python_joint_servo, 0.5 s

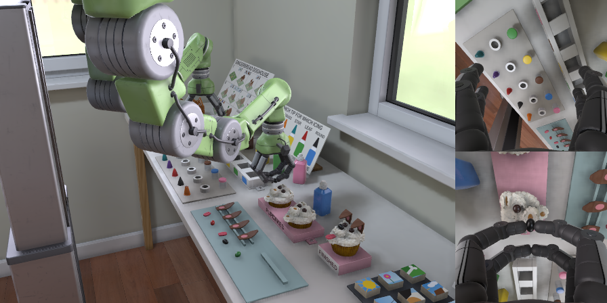R joints -39 21 31 48 136 126 -5, 489 133 88, 0 0 -100, -100 0 0, 8, tips 18 -12 131, 18 11 131, -18 7 130, -18 -7 130. L joints 46 2 68 39 126 140 -130, 415 539 167, 0 0 -100, 86 -50 0, 126, tips 18 74 147, 18 -74 147, -18 -74 147, -18 74 147. Torso joints 787. Base. Camera -33 -890 639, 33 87 -37, 93 -36 -2
right.servo_j([-0.680, 0.372, 0.546, 0.844, 2.370, 2.193, -0.090])
right.gripper.move(0.008)
right.move_thumb(0.018, -0.012, 0.131)
right.move_index(0.018, 0.011, 0.131)
right.move_middle(-0.018, 0.007, 0.130)
right.move_ring(-0.018, -0.007, 0.130)
left.servo_j([0.797, 0.028, 1.186, 0.687, 2.206, 2.438, -2.262])
left.gripper.move(0.126)
left.move_thumb(0.018, 0.074, 0.147)
left.move_index(0.018, -0.074, 0.147)
left.move_middle(-0.018, -0.074, 0.147)
left.move_ring(-0.018, 0.074, 0.147)
torso.move(0.787)
base.move(0.000, 0.000, 0.000)

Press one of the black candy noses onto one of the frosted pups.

right.servo_j([-0.679, 0.395, 0.476, 0.829, 2.424, 2.096, -0.053])
right.gripper.move(0.004)
right.move_thumb(0.018, -0.011, 0.130)
right.move_index(0.019, 0.009, 0.131)
right.move_middle(-0.018, 0.006, 0.130)
right.move_ring(-0.018, -0.006, 0.130)
